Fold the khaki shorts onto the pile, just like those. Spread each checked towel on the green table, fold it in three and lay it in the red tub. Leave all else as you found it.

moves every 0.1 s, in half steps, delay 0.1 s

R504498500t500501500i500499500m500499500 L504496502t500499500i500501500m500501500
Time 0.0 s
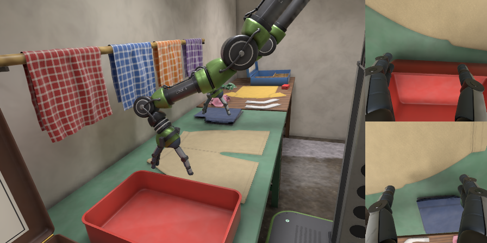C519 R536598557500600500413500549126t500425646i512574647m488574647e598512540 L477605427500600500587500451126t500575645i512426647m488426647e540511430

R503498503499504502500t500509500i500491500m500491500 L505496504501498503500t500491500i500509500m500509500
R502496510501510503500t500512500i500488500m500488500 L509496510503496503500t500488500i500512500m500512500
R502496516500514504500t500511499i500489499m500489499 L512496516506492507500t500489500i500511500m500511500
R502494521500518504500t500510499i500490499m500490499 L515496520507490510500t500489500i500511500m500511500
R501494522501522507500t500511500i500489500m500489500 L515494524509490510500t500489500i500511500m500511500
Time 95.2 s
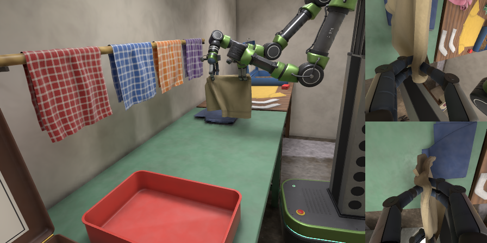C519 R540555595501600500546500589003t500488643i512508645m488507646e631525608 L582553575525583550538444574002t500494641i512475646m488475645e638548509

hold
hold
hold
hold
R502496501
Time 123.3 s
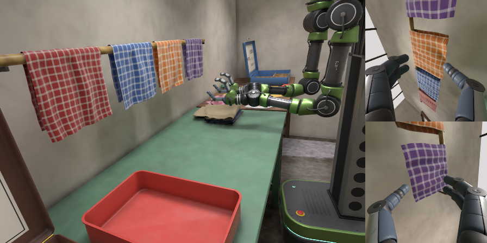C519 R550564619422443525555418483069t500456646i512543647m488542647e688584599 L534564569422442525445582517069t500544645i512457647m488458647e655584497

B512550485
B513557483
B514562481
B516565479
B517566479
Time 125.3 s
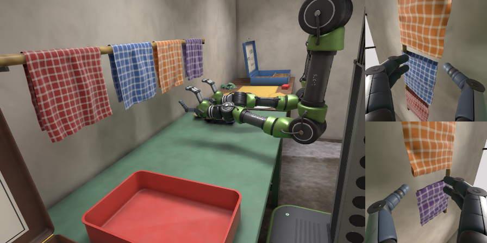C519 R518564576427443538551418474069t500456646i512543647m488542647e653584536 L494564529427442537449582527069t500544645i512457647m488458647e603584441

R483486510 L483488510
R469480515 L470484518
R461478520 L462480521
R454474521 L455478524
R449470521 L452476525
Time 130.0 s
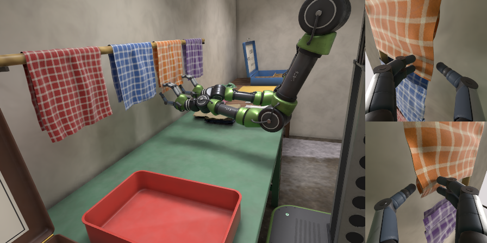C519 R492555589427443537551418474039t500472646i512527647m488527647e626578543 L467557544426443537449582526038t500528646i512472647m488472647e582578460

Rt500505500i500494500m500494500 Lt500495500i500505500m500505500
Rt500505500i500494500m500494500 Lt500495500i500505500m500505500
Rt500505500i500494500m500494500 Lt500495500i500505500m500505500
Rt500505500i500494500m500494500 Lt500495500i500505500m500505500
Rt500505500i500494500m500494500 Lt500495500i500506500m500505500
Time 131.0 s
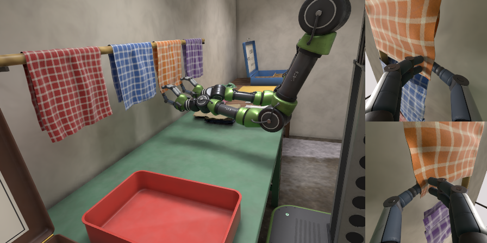C519 R492555589427443537551418474006t500487646i512510647m488510647e626578543 L467557544426443537449582526008t500513646i512488647m488487647e582578460

Rt500505500i500494500m500494500 Lt500495500i500506500m500505500
Rt500505500i500494500m500494500 Lt500495500i500506500m500506500
Rt500506499i500494499m500494499 Lt500494500i500507500m500506500
Rt500507499 Lt500494500i500507499m500506500
Rt500508496i500492496m500492496 Lt500498499m500508499
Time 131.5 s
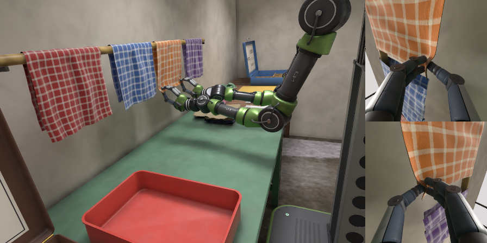C519 R492555589427443537551418474000t500491647i512505648m488505648e626578543 L467557544426443537449582526000t500509647i512493649m488492648e582578460

Rt500520489i500483491m500483491 Lt500490495i500511495m500508496
Rt500529481i500474486m500474486 Lt500477488i500520490m500517491
Rt500532479i500473484m500473484 Lt500467480i500528484m500524486
Lt500465477i500531482m500526485
hold
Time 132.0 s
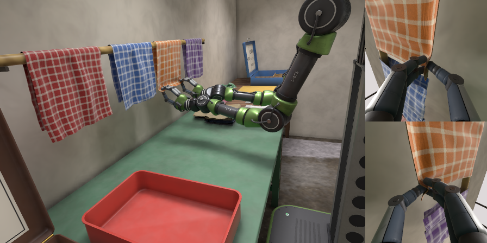C519 R492555589427443537551418474000t500493645i512502647m488503647e626578543 L467557544426443537449582526000t500509647i512493649m488495647e582578460

hold
L501498498
R502498501
hold
hold
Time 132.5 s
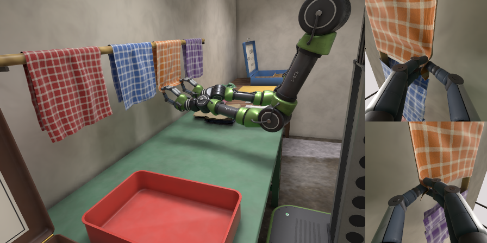C519 R492555589427443537551418474000t500493645i512502647m488503647e626578543 L468557544427443537449582526000t500507646i512495648m488496647e582578460

Li500528483
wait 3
R511498496 L510498493498500499500
R519498491499500497500 L518498488
R527498488498500495500 L527498484497500497500
R533498484498500495500 L532498481498500495500
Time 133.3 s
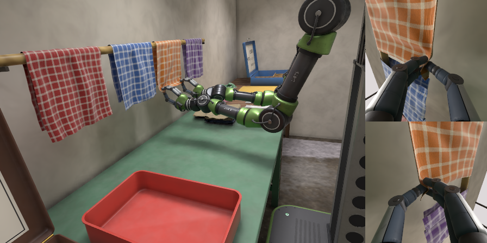C519 R493555588426444537550417475000t500493645i512502647m488503647e628579542 L469557543426444538450583525000t500507646i512496648m488496647e583578459

R536498483496500494500 L535498480496500494500
R537498481496502494500 L538498479496500494500
R539498482496502494500 L540498478496500494500
R542498479497502492500 L543498477497500492500
R545498478497500492500 L545498476497500492500t500468479
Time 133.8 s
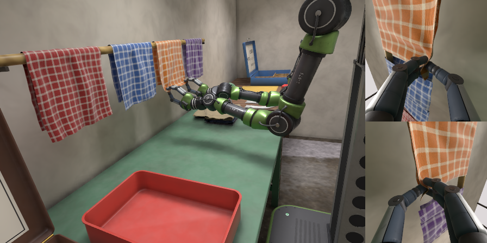C519 R500555584424448539546415476000t500493645i512502647m488503647e635581540 L476557539424448539454586523000t500507646i512496648m488496647e589581454

R547498477497500492500 L546498475497500492500
R547500477496500494500 L549498474497500492500
R550500476495500491500 L552498473495500491500
R551502474495500491500 L552498471495500491500
R553500473495502491500 L554498472495500491500
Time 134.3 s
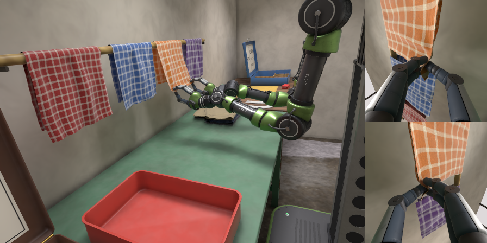C519 R509555580421454540541411479000t500493645i512502647m488503647e644583538 L486556535421454541459589521000t500507646i512496648m488496647e596583448

R554502472495502491500 L555498470495500491500
R556502472495502491500t500530480 L557498470495498491500
R556502472495500491500 L557498470495498491500
R556502472496500489500 L558498469495500491500
R559502471494500489500 L558498469494500489500
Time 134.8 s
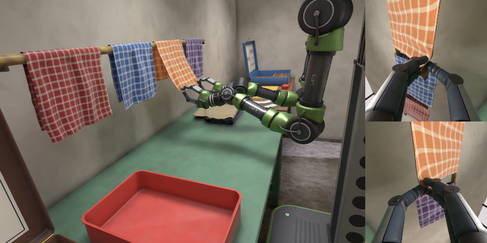C519 R519556574418460542535408482000t500493645i512502647m488503647e654584536 L496556529418460542465592518000t500506646i512496648m488496647e604584440

R559502469493500486500 L559500469493500486500
R559506469491500485500 L560502468491500485500
R559508469491500485500 L560506468491500485500
R559512469491500485500 L560510468491500485500
R561512470492502483500 L560514468492500483500
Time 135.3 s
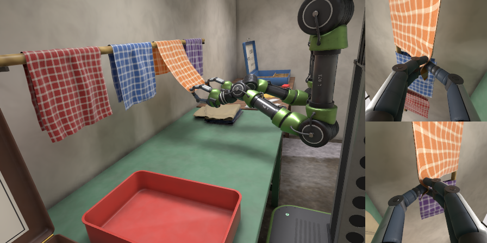C519 R530558568415471543526404487000t500494645i512502647m488503647e665584535 L508558524415471544474596513000t500506646i512496648m488496647e611584432

R561516470492502483500 L560516468492500483500
R561518470492500483500 L560518468492500483500
R561518470492500483500 L558520467492498483500
R559520469492500483500 L558522469492498483500
R559520471492500483500 L558522469491498485500
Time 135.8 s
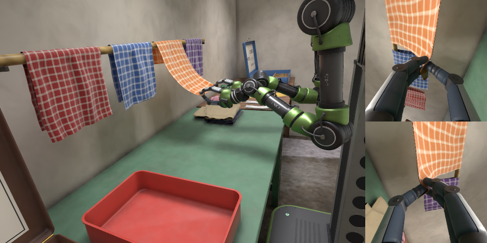C519 R542562563412483545515401492000t500494645i512502647m488503647e675582535 L519562518412483545485599508000t500506646i512496648m488496647e616583424

R556522472492500483500 L555522470491500485500
R555522474492500483500 L554524472490500483500
R553524473490500483500 L552524471491500481500
R553526473491502481500 L552526473489500480500
R551528474491502481500 L550528472489500480500
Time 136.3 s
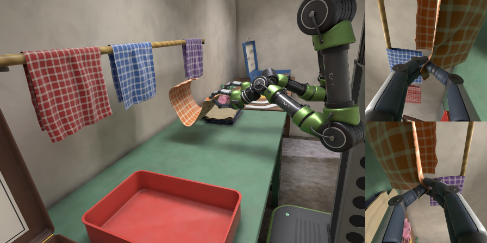C519 R552567557411496545503400498000t500494645i512502647m488503647e684580537 L529567512411496546497600501000t500506646i512496648m488496647e619581416

R548530475491500481500 L546530475489500480500
R545532478489500480500 L544534476491500481500
R542534479489500480500 L543534477491500481500
R539534480489500480500 L540534478490500483500
R536534483491500481500 L537534481488498482500
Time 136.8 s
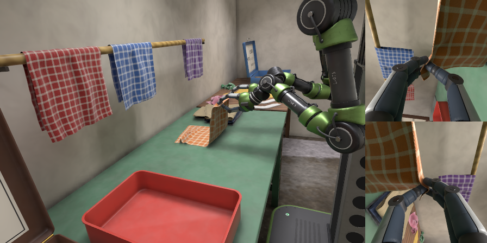C519 R561574553412511545490401505000t500494645i512502647m488503647e689578540 L538574508412511546510599495000t500506646i512496648m488496647e619579409

R533534484491500481500 L532534481488498482500
R531534485490500483500 L529534484491500481500
R528534486490500483500 L527534484491500481500
R527534488492500483500 L524534485490500483500
R525534489492500483500 L524534486492500483500
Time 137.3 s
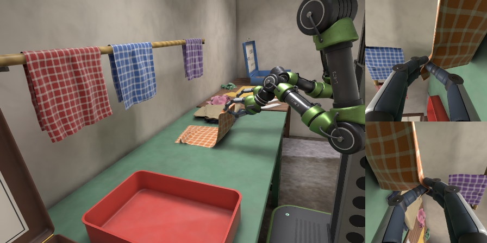C519 R567581550414524544478403511000t500494645i512502647m488503647e692577541 L544580505414525544522597488000t500506646i512496648m488496647e619578407

R522532490492502483500 L520534489491500485500
R519532491491502485500 L519532491493500486500
R517530492493500486500 L517532490493500486500
R514528493494500489500 L515528491492500488500
R511520496 L510520493
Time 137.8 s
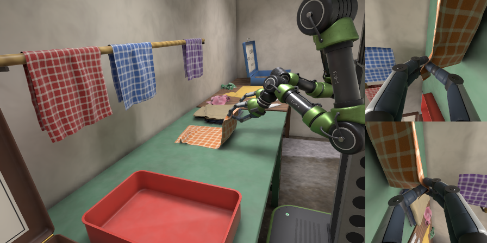C519 R571587548417535543469406516000t500494645i512502647m488503647e692577542 L548587503417535543531594484000t500506646i512496648m488496647e619578406

R507512499498500495500
hold
L501502498
R500500500
hold
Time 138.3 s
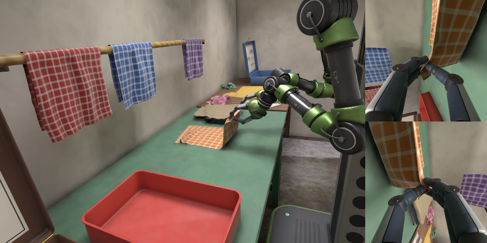C519 R572589547417537542467407517000t500494645i512502647m488503647e693577542 L548588502417537543533593482000t500506646i512496648m488496647e619578406

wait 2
R507504499499500497500 L506506496499498497500
R513510495496500494500 L512512492497498492500
R519516491495500491500 L520518489496500489500
R525520489494500489500 L525520487494500489500
R528524486493500486500 L528524486493500486500
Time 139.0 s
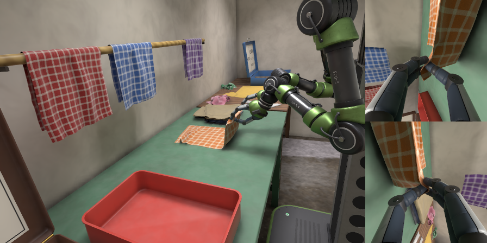C519 R573590546419540542464409519000t500494645i512502647m488503647e693576543 L550590502419541542536591481000t500506646i512496648m488496647e619577405

R531528485494500484500 L531526485491500485500
R531530483492502483500 L533530484492500483500
R534532482490500483500 L534532482490500483500
R537534481490500483500 L537534481491498481500
R537536481491500481500 L537536481491498481500
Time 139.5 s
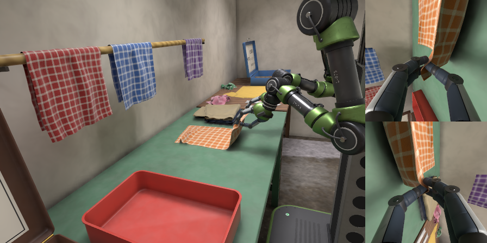C519 R579596543423551539455414523000t500494645i512502647m488503647e695576544 L557596499424551539545586477000t500506645i512497648m488496647e619577403

R538536479491500481500 L539538480491500481500
R538538479489500480500 L539540480489500480500
R539540480489500480500 L539540480489500480500
R539540480489500480500 L539540480489500480500
R539540480489500480500 L539540480489500480500
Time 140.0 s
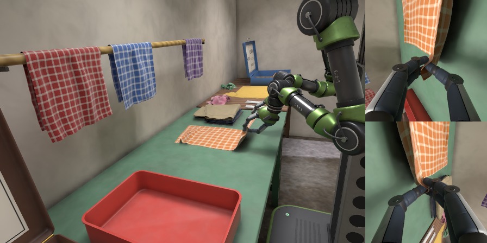C519 R587604539431563536444422529000t500494645i512502647m488503647e697575546 L565604495431563535556578472000t500506645i512497648m488496647e618576400

R538540479489500480500 L538542479489500480500
R537542481491500481500 L537542481491500481500
R537542481491500481500 L535540480491500481500
R536540483491500481500 L534538482490500483500
R536536483490500483500 L534538482490500483500
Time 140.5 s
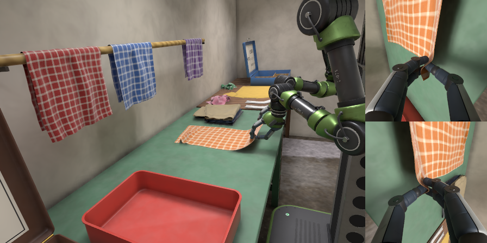C519 R595612535440573531435432534000t500495644i512502647m488503647e698574547 L572612491440574531566568467000t500506645i512497648m488496647e618575398

R533534484491500485500 L534536482492500483500
R533532484493500486500 L532532481493500486500
R531528485493500486500 L531528483493500486500
R529526484494500489500 L529526484494500489500
R526522485494500489500 L526522485494500489500
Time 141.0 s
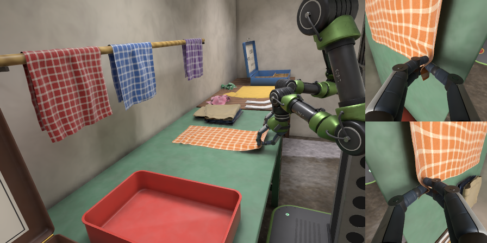C519 R601619532448581527428441537000t500495644i512502647m488503647e700573548 L579619488448581527572559464000t500505645i512497648m488496647e618574397

R523520488495500491500 L523518488495500491500
R517512492 L517512492
hold
hold
hold
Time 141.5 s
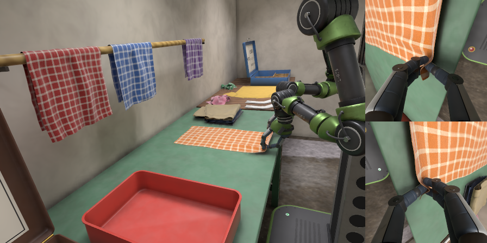C519 R605622530451584525426445539000t500495644i512502647m488503647e700572549 L582622486451584525575555462000t500505645i512497648m488496647e617574396

hold
Rt500525484i500479487m500478487 Lt500473483i500523486m500521488
Rt500508494i500495495m500495495 Lt500490493i500506494m500505495
Rt500488500i500515499m500514499 L500498500t500512499i500486499m500487499
Rt500480502i500516500m500519500 Lt500520501i500485499m500483500
Rt500478502i500522500m500521500 L500498500t500522502i500480500m500480501
Rt500488502i500513501m500513501 Lt500512501i500487500m500488501
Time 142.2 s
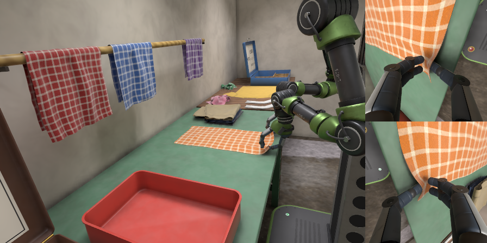C519 R605622530451584525426445539024t500478645i512518646m488519646e700572549 L582622486451584524575554462023t500522645i512482646m488480646e617574396

Rt500497500m500505500 Lt500504500i500494500m500495500
Ri500501500
R500498500 Lt500499500
L500498500
R500496500
R501496498 L501496498
R503496499 L503496499
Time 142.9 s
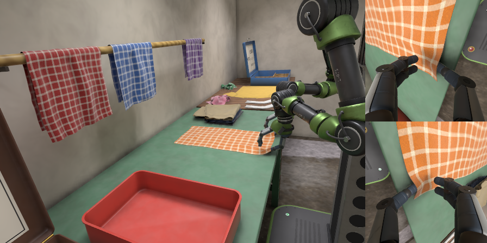C519 R605622530451584525426445539032t500475645i512524646m488524646e700572549 L582622486451584525575554462032t500525645i512476646m488476646e617574396

R503496497 L505496498
R508496497 L508496497
R512496492 L512494492
R517494490 L517492490
R523490488 L521490487
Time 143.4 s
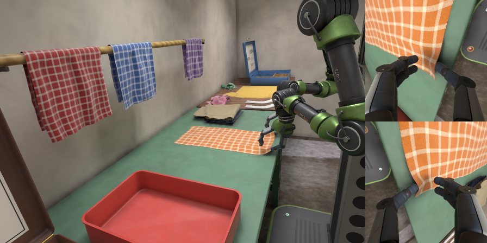C519 R607621529451584525426445539032t500475645i512524646m488524646e701572551 L584621485451584524575554462032t500525645i512476646m488476646e616573394

R525486487 L524488486
R525482487 L524482485
R521476487 L521476487
R515470491 L515470491
R509472495 L509472495
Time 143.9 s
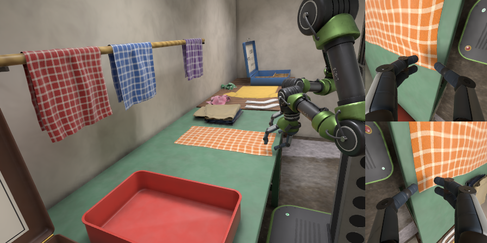C519 R611617527451584525426445539032t500475645i512524646m488524646e702570557 L588617482451584525575555462032t500525645i512476646m488476646e612571390

R503480497
hold
hold
R500500500
hold
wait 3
